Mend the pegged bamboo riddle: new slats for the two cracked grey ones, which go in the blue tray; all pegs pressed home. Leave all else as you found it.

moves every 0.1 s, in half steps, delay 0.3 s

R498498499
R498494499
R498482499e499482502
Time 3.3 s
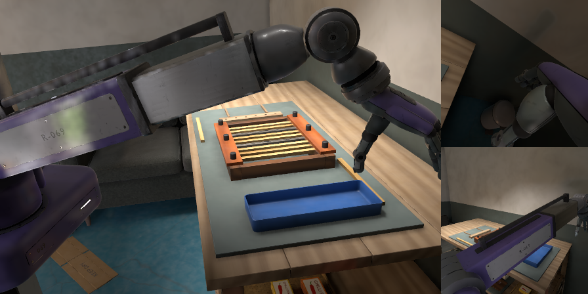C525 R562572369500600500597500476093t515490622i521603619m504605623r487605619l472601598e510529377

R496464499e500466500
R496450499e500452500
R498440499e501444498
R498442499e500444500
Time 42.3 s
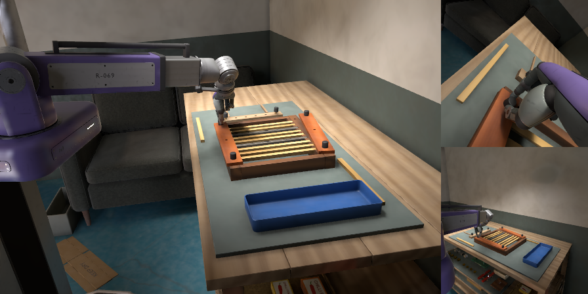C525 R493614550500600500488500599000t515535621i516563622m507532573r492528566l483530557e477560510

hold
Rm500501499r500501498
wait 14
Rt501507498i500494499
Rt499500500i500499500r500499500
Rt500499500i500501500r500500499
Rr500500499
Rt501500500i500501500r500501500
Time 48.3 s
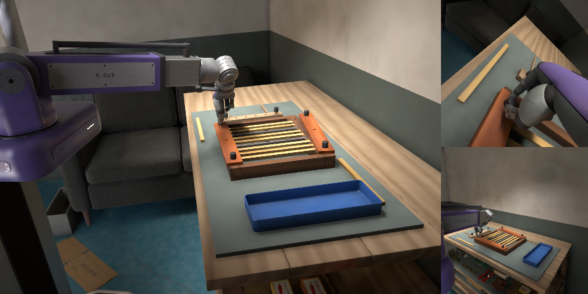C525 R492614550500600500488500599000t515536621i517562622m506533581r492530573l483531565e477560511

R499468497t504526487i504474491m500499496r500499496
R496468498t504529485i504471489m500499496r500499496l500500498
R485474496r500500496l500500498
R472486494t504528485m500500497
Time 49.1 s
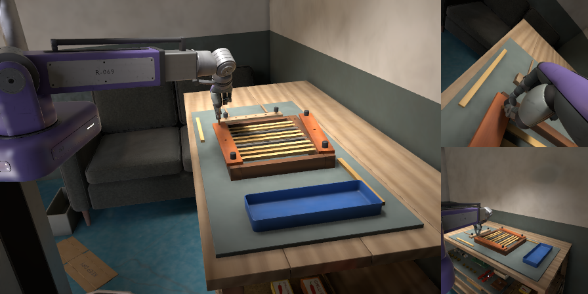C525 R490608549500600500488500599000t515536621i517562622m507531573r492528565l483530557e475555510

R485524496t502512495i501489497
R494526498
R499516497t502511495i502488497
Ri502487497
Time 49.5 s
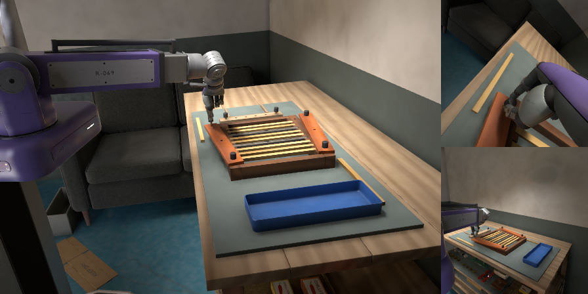C525 R483610548500600500488500599000t515536621i516563622m507532570r492529564l483531556e468557508

hold
R498498499
hold
hold
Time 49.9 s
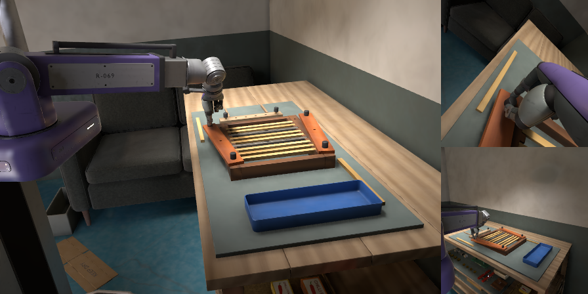C525 R483614548500600500488500599000t516536621i516564622m507533570r492529564l483531556e468560508

Rt500509497i501490498r500500499
Rt500503499i500497499
Rt500499500i500501500r499500500
Rr499500500
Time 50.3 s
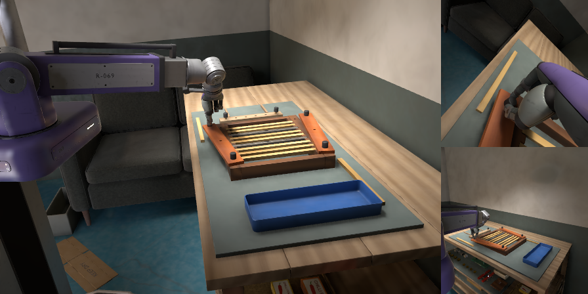C525 R483614548500600500488500599000t516536621i516563622m507533570r492529564l483531556e468560508

Rt500499500i500501500r500501500
Rt500499500i500501500r501500500
Rt500496500i500503500m500500501l500500501
hold
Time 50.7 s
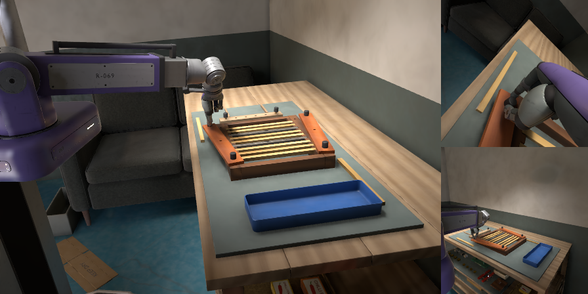C525 R483614548500600500488500599000t516534621i515565622m507533570r491529564l483531556e468560508

Rt500496500i500503500m500500503r499500503l500500502
Rt500496500m500502506l500500508
Rt500496501m500502508r499501509l500499508
Rt499497501m500500509l500500506
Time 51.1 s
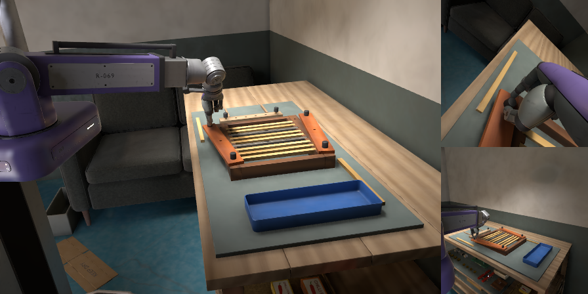C525 R483614548500600500488500599003t516532621i516567622m507533570r492529565l483531557e468560508

Rm500502509r500502506l500500506
Rr500502504
Rm499503505r500501503l500500504
Rr500501502l500501502
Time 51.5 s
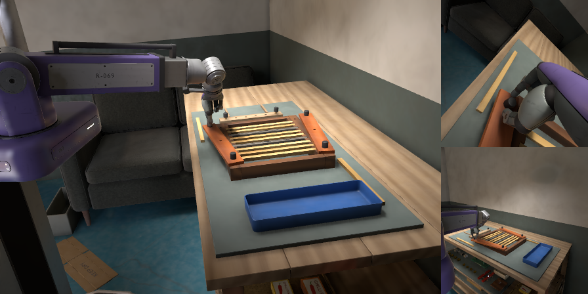C525 R483614548500600500488500599009t516527622i516569622m507534578r491529573l482531564e468560508

R499490497t500504500i499501501m500501503r500500502l500502503
R499472497t500505500i499498500
R514458493t500505500i500494500m500500501
R543454486i500495500
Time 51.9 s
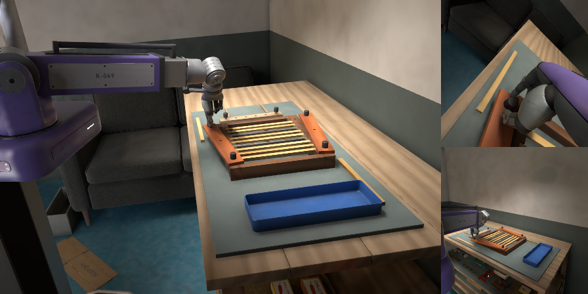C525 R483614548500600500488500599011t515526622i516569622m506536585r492531577l482531568e468560508

R570464478t500502500
R588476473t500501500i500501500r500500499
R596488469t501507498i501495499m500499499r500500498l501500500
R599494468t500501500i500499500m501500500r500500499l500500501
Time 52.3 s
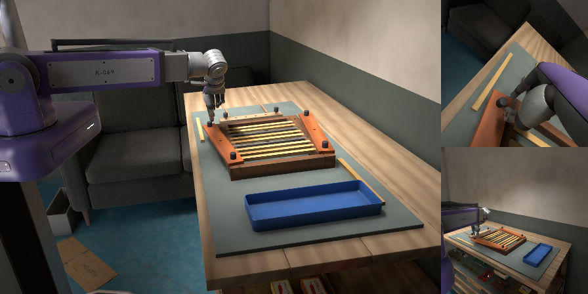C525 R486607547500600500488500599004t515531622i515565623m506536587r492531579l482533570e471554507

R600500469t500503499i500497499m500500499
R600504469t500507498i501493499m500499497r500499497l501499498
R593514470t501514494i502485496m500498496r500499496l501499496
R584528473t502518492i503481494m500498496r500499496l502499496
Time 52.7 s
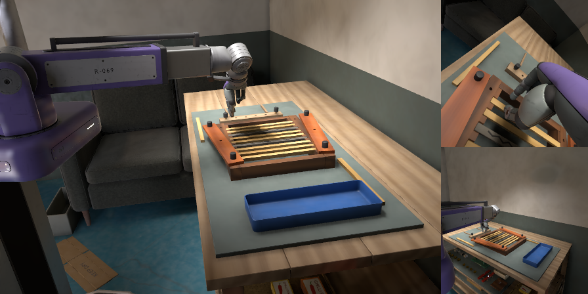C525 R505604541499600500488500599000t516536621i516562622m506536586r492531578l482532570e489552504

R561538479t499492502i499507501m500501503r500501502l500501502
R534540486m500501503l500501502
R509528495
R501512498l500501502
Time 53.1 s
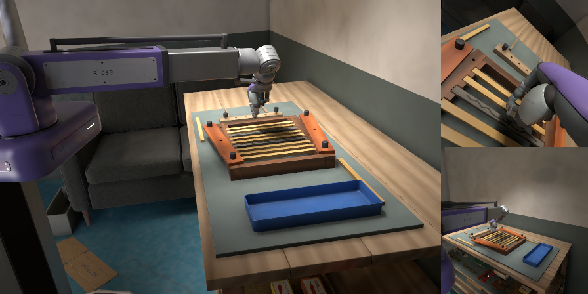C525 R524608536499600500488500599000t516543619i517553620m506535584r492530575l482531567e507555500

Rt500498501
Rl500500502
hold
R496500498
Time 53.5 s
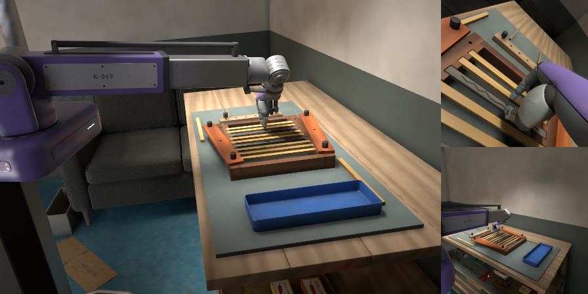C525 R529614534500600500488500599001t515533621i516563622m506536586r492532578l482532569e512560499

R496508498
R496518498
R498522499
R498522499501500498500
R498518499
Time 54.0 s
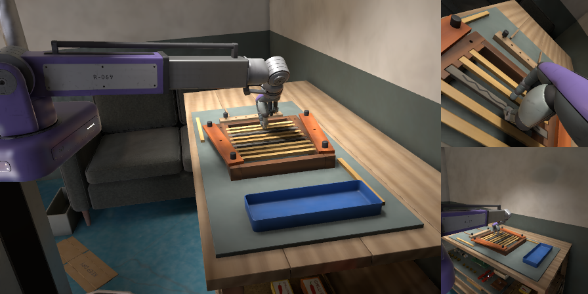C525 R528615534500600500488500599002t515532622i516563622m506536586r492532579l482532571e512561499

R498516499
R498510499
hold
hold
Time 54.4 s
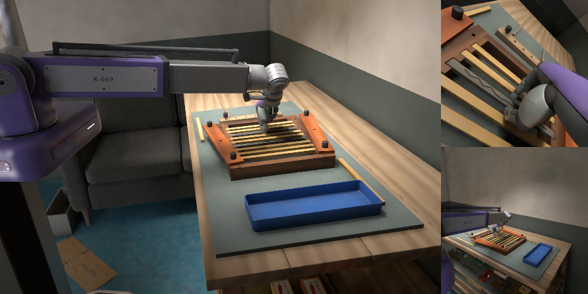C525 R528620534500600500488500599002t515533622i516563622m506536586r492532579l482532571e511565499

Ri499506501
Rt500499500i499503501
hold
Ri500501500
Ri500498500
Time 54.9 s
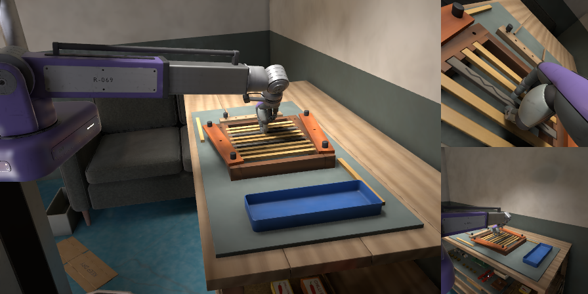C525 R528621534501600500488500599000t515534622i516563622m506536586r492532579l482532571e511566499

hold
Ri500501500
Ri500499500
Ri501496499
hold
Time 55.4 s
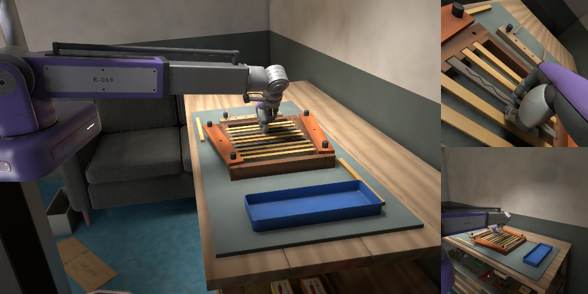C525 R528621534501600500488500599000t515534621i516562622m506536586r492532579l482532571e511566499

hold
Rt501502500i500499500
R499500497t501508498i500495499m500499497r500499496l501500498
Rt502513496i501489498m500498496l501499496
Rm500498496r500499496l502499496
Rt502513495i502487496m500498496r500499496l502499496
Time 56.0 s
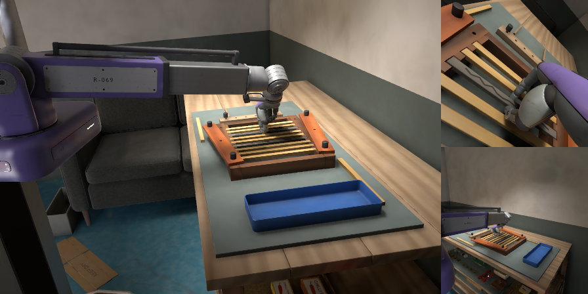C525 R528621534501600500488500599000t515534621i516560622m506536586r492532579l482532571e511566499

Rt502514495m500498496r500499496l502499496
Rm500499496r500499496l501499496
Rm500499496r500499496l501499496
Rm500499496r500499496l500500497
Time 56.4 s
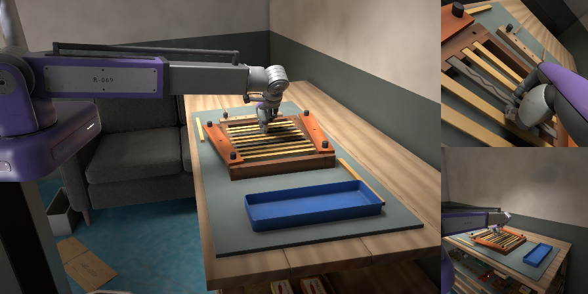C525 R528621534500600500488500599000t515535621i516559622m506534581r492530574l483531565e511566499

R498494499m500499496r500499496l500500497
R498484499m500499496r500499496
R498474499m500499496r500499496l500500498
R498468499
R499458491m500500497r500500496l500501499
